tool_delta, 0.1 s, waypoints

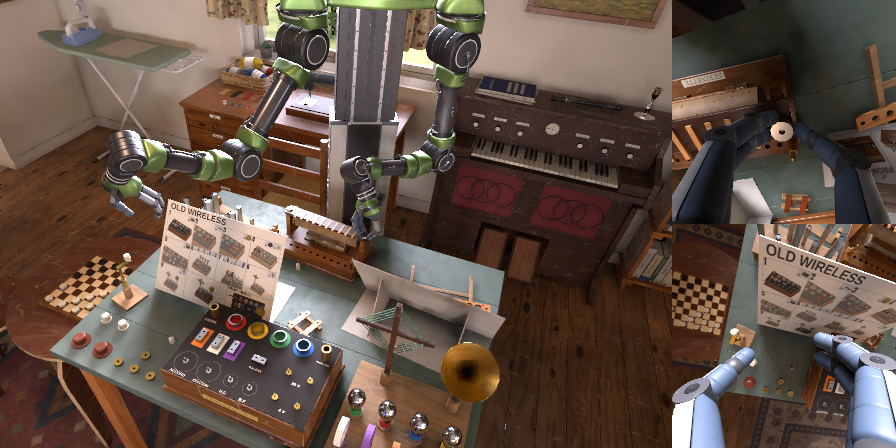R -497 774 962, 15 96 25, 99 -14 -6, 65, tips 0 -42 145, 12 40 146, -12 41 147. L 134 993 1150, -1 100 2, 71 2 -70, 19, tips 0 19 145, 12 -14 147, -12 -19 147. Base. Camera 1133, 2 64 77, 100 -3 0

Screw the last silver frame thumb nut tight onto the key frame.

R499499500500500500502t500500500i500500500m500500500 L495498501500500500484t500499500i500502500m500507500 B500500500
